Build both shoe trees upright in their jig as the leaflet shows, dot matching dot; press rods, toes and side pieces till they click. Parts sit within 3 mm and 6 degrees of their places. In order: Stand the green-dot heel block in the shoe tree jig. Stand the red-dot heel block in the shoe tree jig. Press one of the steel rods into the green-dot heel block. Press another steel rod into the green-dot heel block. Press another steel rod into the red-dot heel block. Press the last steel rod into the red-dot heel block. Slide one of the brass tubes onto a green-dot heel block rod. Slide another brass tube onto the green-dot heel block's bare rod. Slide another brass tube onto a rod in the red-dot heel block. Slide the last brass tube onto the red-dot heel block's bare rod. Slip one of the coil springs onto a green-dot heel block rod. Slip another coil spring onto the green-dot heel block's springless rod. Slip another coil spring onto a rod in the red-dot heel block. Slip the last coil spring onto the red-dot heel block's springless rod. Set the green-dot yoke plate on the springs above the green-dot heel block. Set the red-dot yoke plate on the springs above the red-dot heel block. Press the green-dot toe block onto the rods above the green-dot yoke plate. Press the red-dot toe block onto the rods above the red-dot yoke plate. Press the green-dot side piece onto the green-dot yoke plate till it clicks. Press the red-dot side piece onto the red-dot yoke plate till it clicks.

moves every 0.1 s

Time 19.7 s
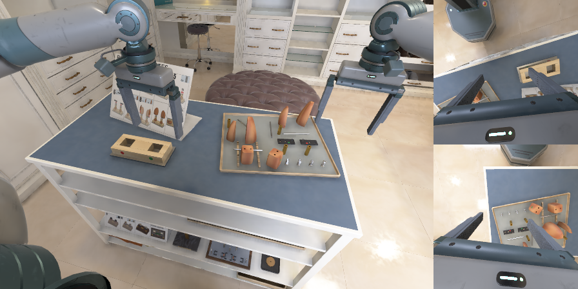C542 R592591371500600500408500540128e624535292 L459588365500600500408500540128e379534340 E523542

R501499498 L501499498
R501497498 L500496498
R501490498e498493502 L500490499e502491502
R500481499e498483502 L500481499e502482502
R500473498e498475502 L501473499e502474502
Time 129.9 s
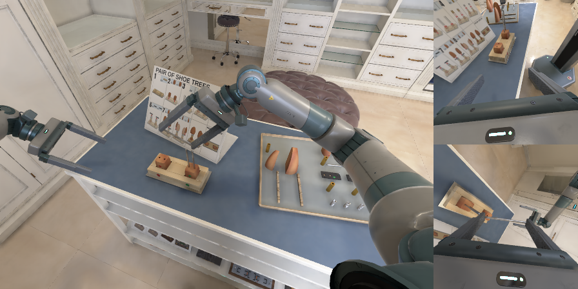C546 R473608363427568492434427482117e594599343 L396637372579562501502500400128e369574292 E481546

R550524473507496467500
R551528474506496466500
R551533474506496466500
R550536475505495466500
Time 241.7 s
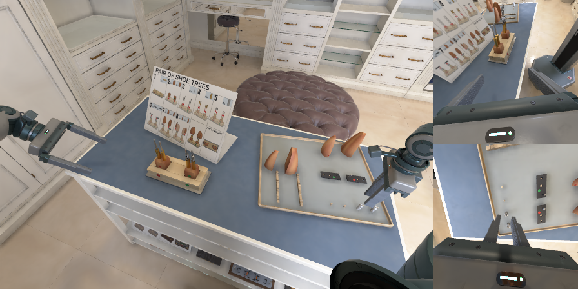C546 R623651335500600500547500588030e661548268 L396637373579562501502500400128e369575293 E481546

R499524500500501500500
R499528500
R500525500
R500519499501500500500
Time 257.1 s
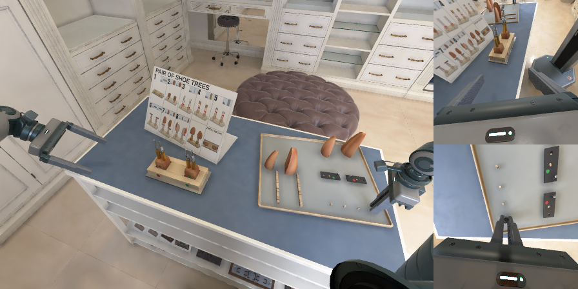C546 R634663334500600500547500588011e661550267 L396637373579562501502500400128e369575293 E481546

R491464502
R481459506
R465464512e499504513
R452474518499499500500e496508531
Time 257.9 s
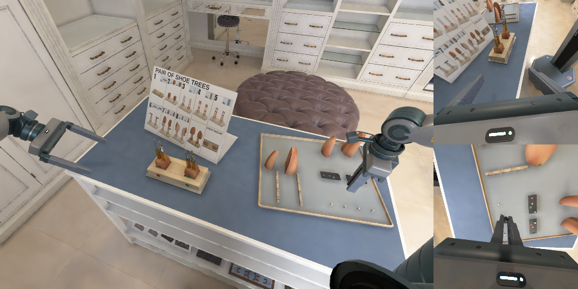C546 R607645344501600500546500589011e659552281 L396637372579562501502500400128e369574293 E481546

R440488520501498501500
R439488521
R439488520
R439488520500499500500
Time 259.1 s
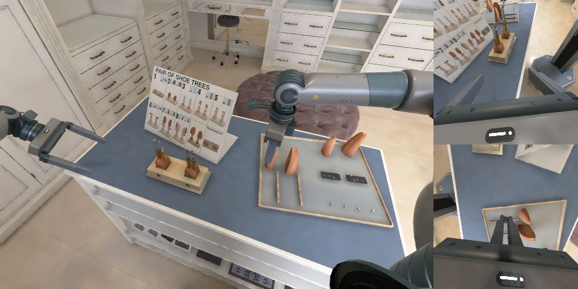C546 R545633365500600500542500591011e622555338 L396637372579562501502500400128e368574292 E481546

R438487512501498500500
R438487512
R438488511500499501500
R438488510500499501500
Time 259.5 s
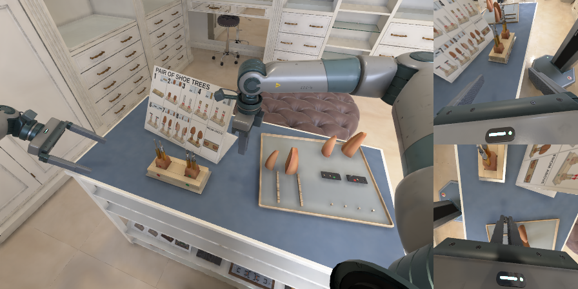C546 R523629370500600500541500591011e602553351 L396637372579562501502500400128e368574292 E481546

R438488510
R438488509501499501500e438494521
R438488508501499500500
R437488507
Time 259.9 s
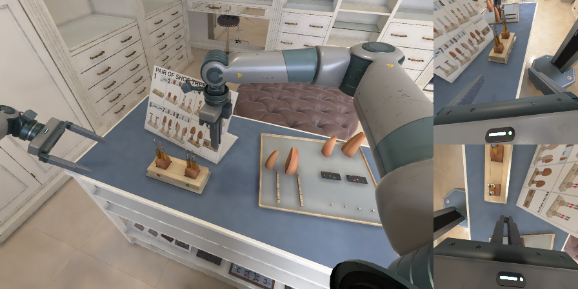C546 R497624374500600500539500592011e581551359 L397637372579562501502500400128e368574291 E481546

R437489506501499501500
R437489506501498501500
R438488506
R438488506
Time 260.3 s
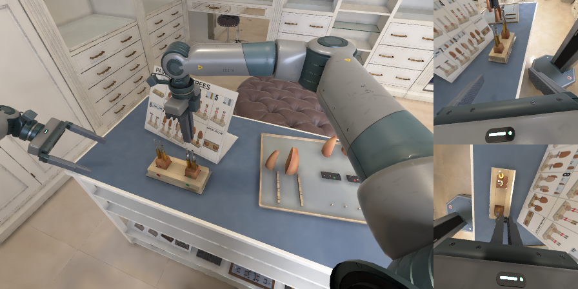C546 R474621377500600500538500593011e558549362 L397637372579562501502500400128e369574291 E481546

R440488506501499501500
R442490505
R452493504501499501500
R462497503
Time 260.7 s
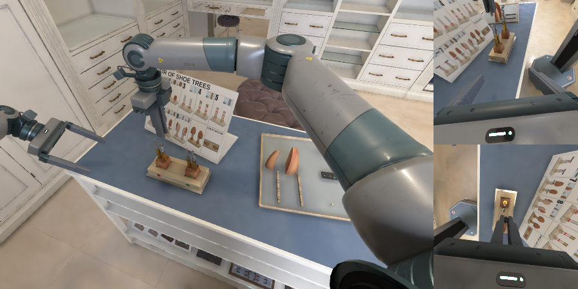C546 R453617379500600500537500593011e537548360 L397637372579562501502500400128e369574291 E481546

R476501502
R485505501
R494505500
R498503500
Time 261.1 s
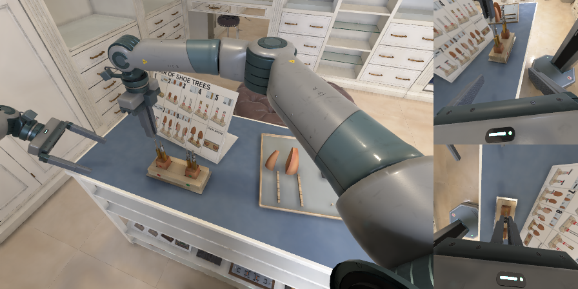C546 R446619380500600500537500593011e529549359 L397637372579562501502500400128e369574291 E481546

hold
hold
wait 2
R502499499
R504499499
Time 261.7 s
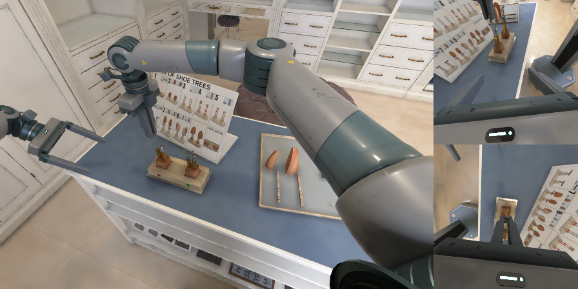C546 R445619380499600500537500593011e529549359 L397637372579562501502500400128e369574291 E481546

hold
hold
hold
hold
R503500500499500499500
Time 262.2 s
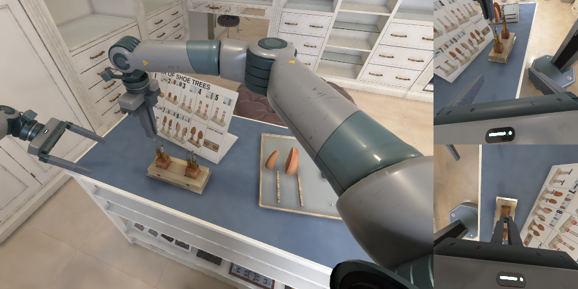C546 R446619380500600500537500593011e529549359 L397637372579562501502500400128e369574291 E481546

R504501500
R504503500
R503504500
R503504500
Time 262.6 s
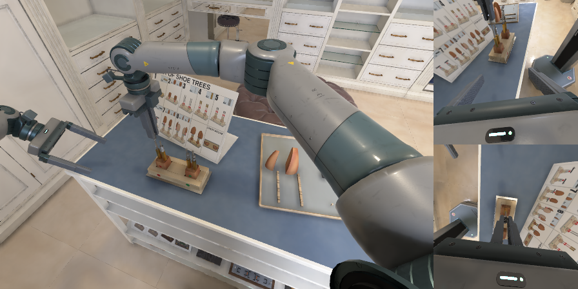C546 R447621381500600499537500593011e529550359 L397637372579562501502500400128e369574291 E481546

R502504499
R502504499
R502504499
R502504499
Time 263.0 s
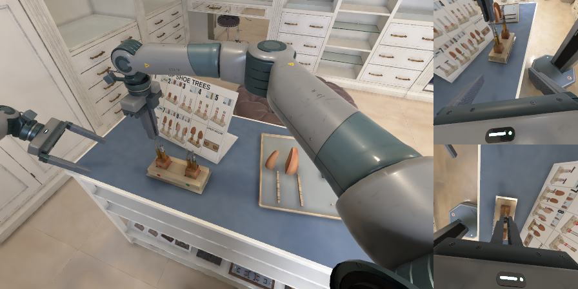C546 R447621381500600500537500593011e529551359 L397637372579562501502500400128e369574292 E481546

R502499499
hold
hold
hold
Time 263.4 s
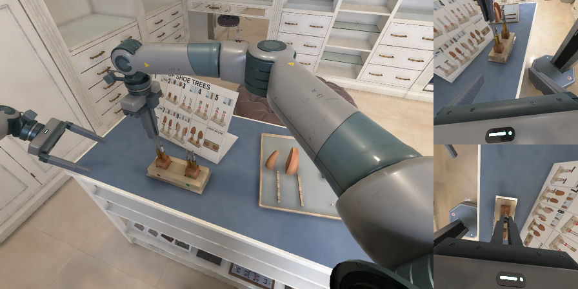C546 R447621381500600499537501593011e529550359 L397637372579562501502500400128e369574291 E481546

hold
hold
R502495499
R502492499
R501491499
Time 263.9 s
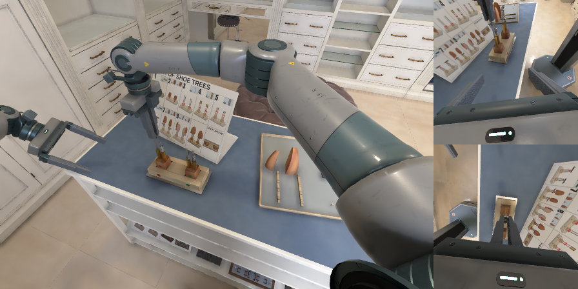C546 R447620381500600499537500593011e530550359 L397637372579562501502500400128e369574291 E481546

R501495499
hold
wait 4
R501499499
R500501499
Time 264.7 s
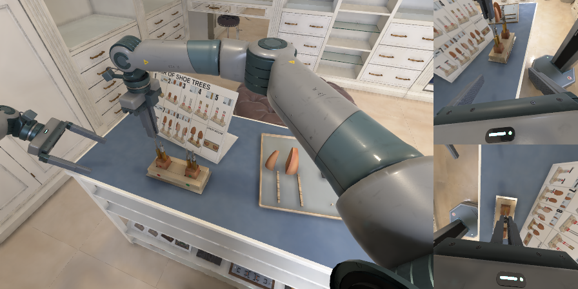C546 R447619381500600499537500593011e529549359 L397637372579562501502500400128e369574291 E481546

R500503499
R500504499
R501504499
R501504499
